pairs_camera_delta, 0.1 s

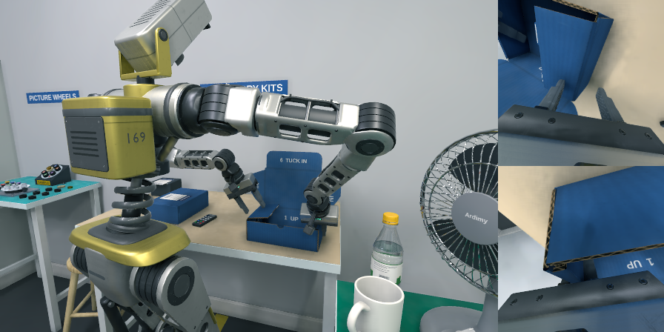R 240 219 912, 23 71 67, -94 -3 35, 9. L 19 149 990, 50 81 30, -84 36 40, 60. Base. Camera 415, -1 -98 -19

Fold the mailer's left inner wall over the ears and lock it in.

R: position x=+3 y=+5 z=+2 rotation rx=+0.0 ry=+0.1 rz=-1.4 grip=-3 | L: position x=+21 y=+17 z=-6 rotation rx=+0.7 ry=+0.0 rz=+0.1 grip=-12 | base forward=+0 left=+0 turn_left=+0.0
